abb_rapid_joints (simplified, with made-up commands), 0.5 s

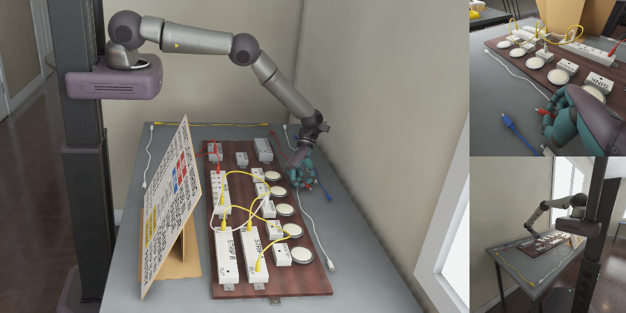R joints 7 96 14 38 127 -75 14, 632 -160 812, 32 -44 -84, -92 -36 -16, 0, tips 17 34 106, 19 56 108, 6 43 67, -10 40 60, -21 39 54. Torso joints 853. Base. Camera 223 -1281 1510, 13 88 -46, 99 -11 6
MoveAbsJ [6.5,95.9,14.2,37.8,126.7,-75.1,14.0], v10, fine, tool0;
g_MoveTo 0.4;
Set_thumb [17.1,34.5,106.1];
Set_index [18.5,56.3,107.9];
Set_middle [6.4,43.5,67.4];
Set_ring [-9.7,39.8,59.7];
Set_little [-21.0,39.3,54.2];
Set_torso [852.7];
Set_base [0.0,0.0,0.0];

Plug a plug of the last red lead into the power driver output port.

MoveAbsJ [12.3,75.2,19.5,59.8,139.7,-66.1,41.0], v200, fine, tool0;
g_MoveTo 0.6;
Set_thumb [17.8,40.6,103.3];
Set_index [19.9,49.3,103.9];
Set_middle [6.4,44.0,63.5];
Set_ring [-9.7,41.2,56.9];
Set_little [-21.0,40.3,51.9];
Set_base [0.0,-0.1,0.0];
